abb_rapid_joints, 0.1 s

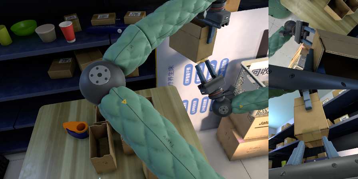R joints 96 2 -111 98 -53 -83 130, 735 338 452, 53 46 71, 64 -76 1, 47. L joints 129 52 -105 97 115 -102 -6, 738 335 574, 0 -1 -100, 77 64 -1, 2. Torso joints 648. Camera 25 492 979, 70 17 -69, 15 -99 -9
T_ROB_R: MoveAbsJ [95.6,2.3,-110.6,98.0,-52.9,-82.6,130.0], vmax, fine, tool0;
T_ROB_R: g_MoveTo 47.1;
T_ROB_L: MoveAbsJ [128.9,52.3,-105.4,97.4,115.1,-102.0,-5.8], vmax, fine, tool0;
T_ROB_L: g_MoveTo 1.5;
Set_torso [648.3];

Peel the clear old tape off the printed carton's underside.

T_ROB_R: MoveAbsJ [92.7,-0.6,-111.9,91.6,-60.1,-87.7,133.1], vmax, fine, tool0;
T_ROB_R: g_MoveTo 37.4;
T_ROB_L: MoveAbsJ [129.1,52.2,-105.5,97.6,114.7,-102.2,-5.7], vmax, fine, tool0;
T_ROB_L: g_MoveTo 0.0;
